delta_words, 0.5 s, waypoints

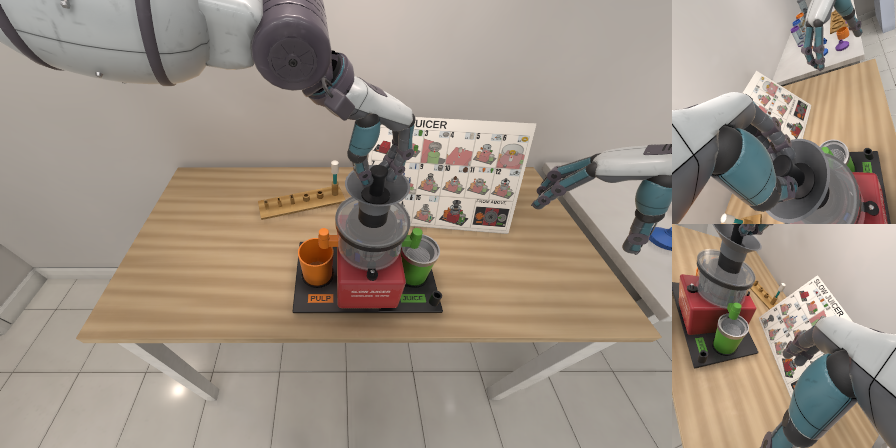R 432 366 340, 0 100 -1, -65 0 76, 119, tips 22 -14 152, 34 129 153, 9 130 154. L 72 309 398, 4 100 2, -87 4 -50, 20, tips 21 -37 153, 34 -78 154, 9 -77 154. Base. Head 0 48. Camera 641, 0 74 67, 100 0 0

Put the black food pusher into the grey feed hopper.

R right 0t500500500i500500500m500500500 L up 20 away 1 open 18t500511500i499489500m500489500 B500500500 E500500
